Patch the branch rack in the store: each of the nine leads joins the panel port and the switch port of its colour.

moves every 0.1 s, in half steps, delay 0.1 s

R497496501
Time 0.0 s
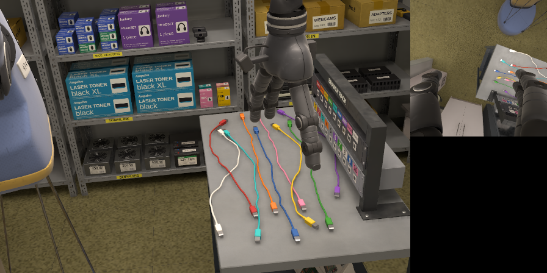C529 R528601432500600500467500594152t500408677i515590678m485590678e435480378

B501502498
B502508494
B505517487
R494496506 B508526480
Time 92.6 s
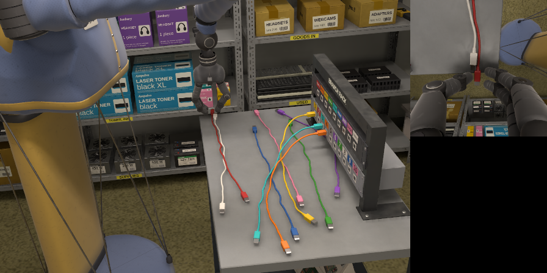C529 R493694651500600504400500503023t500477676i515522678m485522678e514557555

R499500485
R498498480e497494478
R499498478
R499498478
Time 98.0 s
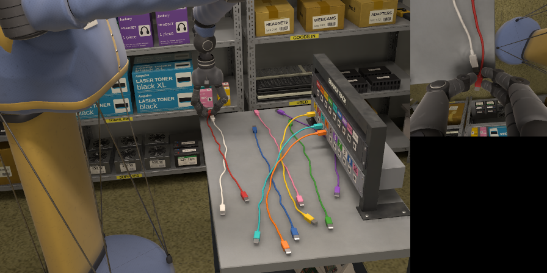C529 R491695647500600503400500509008t500485674i515515676m485516677e513558552

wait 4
R499500502
R499498502
R499498502
hold
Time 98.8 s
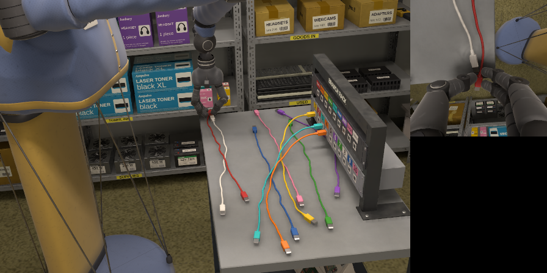C529 R492695647500600504400500509007t500485674i515514677m485516677e513558552

hold
Rm500493498
Rt500506498
R499498502
hold
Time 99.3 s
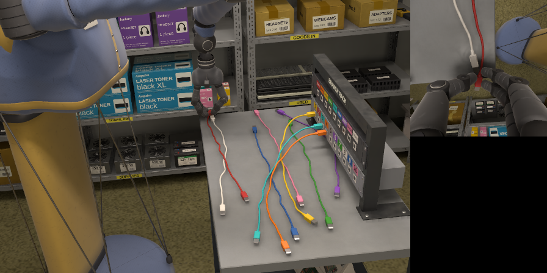C529 R492695647500600504400500509007t500485675i515514677m485516677e513558552

Ri500495498
hold
R497490501
R499478502
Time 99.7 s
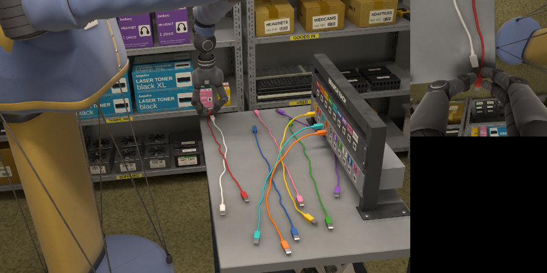C529 R492694647500600504400500509007t500486675i515514677m485516677e513557551

R503458499
R506442496
R512422489500508500500e486440468
R521408482499516502500
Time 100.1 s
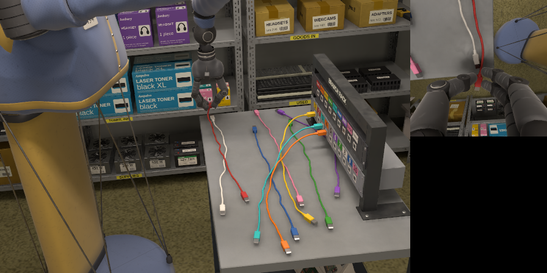C529 R493685646500600504400500509007t500486675i515514677m485516677e512552549

R530402474499530504500
R536404470500542506500
R542408463502550507500e470452427
R548414457502552507500
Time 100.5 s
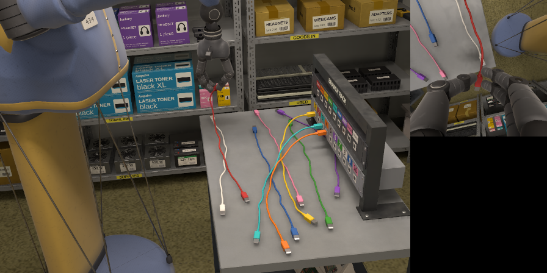C529 R499665640499600505406497533007t500486675i515514677m485516677e507539539

R555422451502552507500
R559432444502552507500
R564446435502554507500
R567458432504554506500e464498418
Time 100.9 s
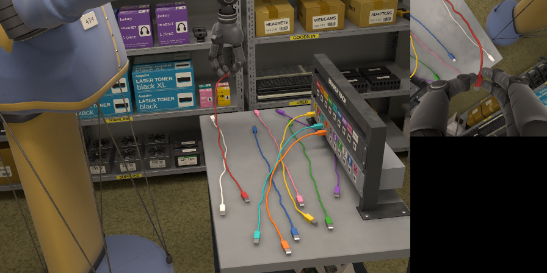C529 R511650628496600508425492565007t500486675i515514677m485516677e500531522

R570470429504552506500e464504418
R572478425505552504500e465512423
R574490426505552504500e469524428
R575502428505552504500e474532434
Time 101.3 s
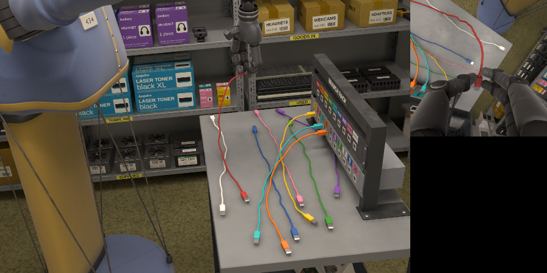C529 R526644613496599513455486588007t500486675i515514677m485516677e492532505

R575522434504548501500e482542447
R572542442504542499500e488546460
R568562455503530499500e498554474
R561576468503518499500e510560491
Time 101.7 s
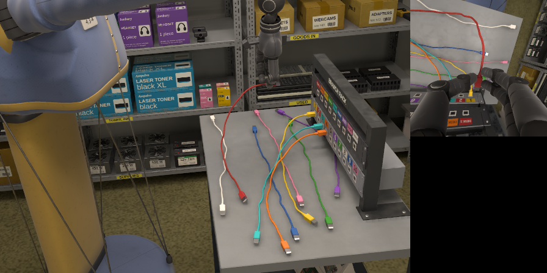C529 R542650599499598518487482597007t500486675i515514677m485516677e488539494

R558584477e518562504
R560582484499502497500e521554513
R562572491e525548525
R561558500e526542530
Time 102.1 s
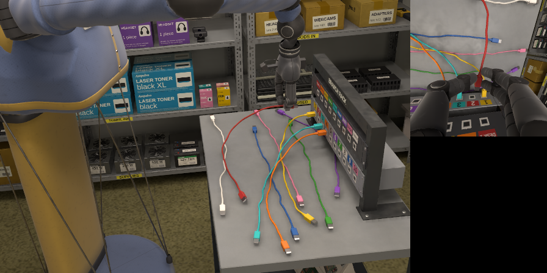C529 R555668593499598518492482598007t500486675i515514677m485516677e491550494

R551546505e522530529
R538540506
R523530508
R513520506
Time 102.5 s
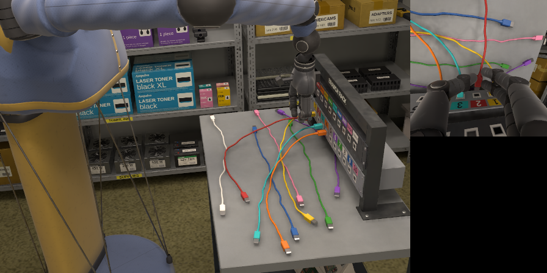C529 R565678593500598518492482598007t500486675i515514677m485516677e496557500

R505510504
R501504503
hold
hold
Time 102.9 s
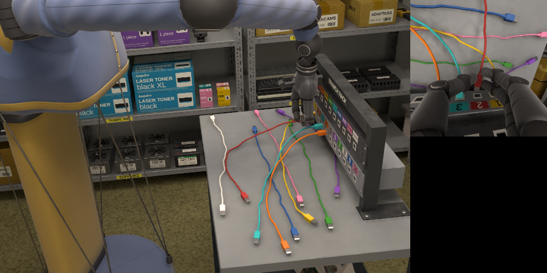C529 R566680593500598518492482598007t500486675i515514677m485516677e497559501

R499498504
hold
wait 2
R503496503499494497500
R508496503497488495500
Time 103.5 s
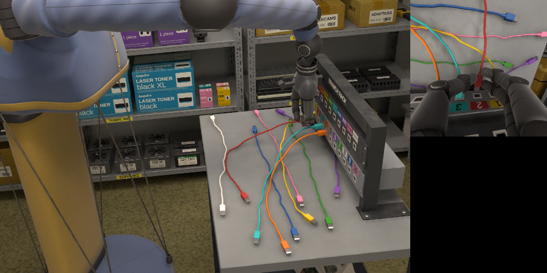C529 R566680593500598518491482598007t500486675i515514677m485516677e497559501

R508496503498484493500
R508496503498484493500
R508496503497490495500
R508496503
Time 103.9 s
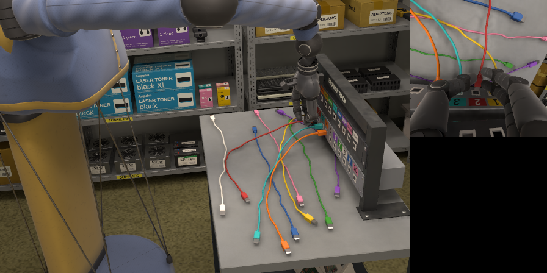C529 R568680593503599517480484597007t500486675i515514677m485516677e497558502

R508498503
R508498503
R505496504498500499500
R505496504496500499500t500506498
